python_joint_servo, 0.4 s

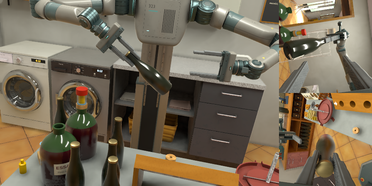R joints 80 58 -86 121 -65 44 49, 507 -95 470, -1 80 -60, 0 -60 -80, 34. L joints 55 70 -79 113 -5 47 -21, 477 167 480, 0 -100 0, 0 0 100, 85. Torso joints 923. Base. Camera 1573 -9 744, -93 -4 -37, -8 99 9
right.servo_j([1.398, 1.015, -1.495, 2.115, -1.129, 0.774, 0.847])
right.gripper.move(0.034)
left.servo_j([0.965, 1.215, -1.377, 1.970, -0.093, 0.821, -0.364])
left.gripper.move(0.085)
torso.move(0.923)
base.move(0.000, 0.000, 0.000)

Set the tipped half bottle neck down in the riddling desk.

right.servo_j([1.026, 1.061, -1.260, 2.082, -0.720, 0.628, 0.327])
right.gripper.move(0.000)
left.servo_j([0.964, 1.215, -1.377, 1.971, -0.093, 0.821, -0.367])
